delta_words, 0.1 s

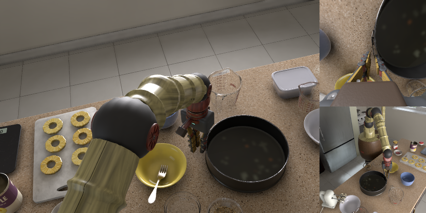R 30 970 684, 1 100 0, 81 -1 -59, 14. Camera 1013, -8 74 67, 99 10 0

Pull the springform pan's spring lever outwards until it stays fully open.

R right 1 tipaway 0 close 14
